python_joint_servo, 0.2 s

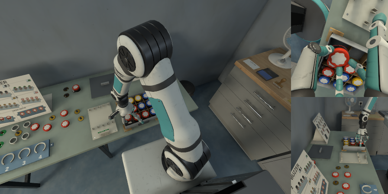R joints -22 30 127 -3 26 52, 429 145 898, -4 -4 -100, 89 -46 -1, 50, tips 0 -34 147, 104 -34 137, 19 26 147, -20 27 147, -109 -36 133. Torso joints 752. Base. Camera 10 164 1687, 55 -19 -82, -33 -95 0
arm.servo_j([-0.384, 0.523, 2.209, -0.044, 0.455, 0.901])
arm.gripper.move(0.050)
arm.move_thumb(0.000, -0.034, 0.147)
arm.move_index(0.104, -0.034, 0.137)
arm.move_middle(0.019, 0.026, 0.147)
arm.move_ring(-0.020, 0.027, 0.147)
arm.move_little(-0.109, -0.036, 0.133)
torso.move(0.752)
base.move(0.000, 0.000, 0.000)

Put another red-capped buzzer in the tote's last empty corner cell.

arm.servo_j([-0.373, 0.583, 2.187, -0.017, 0.419, 0.865])
arm.gripper.move(0.035)
arm.move_thumb(0.000, -0.032, 0.146)
arm.move_index(0.108, -0.035, 0.132)
arm.move_middle(0.017, 0.024, 0.147)
arm.move_ring(-0.018, 0.026, 0.146)
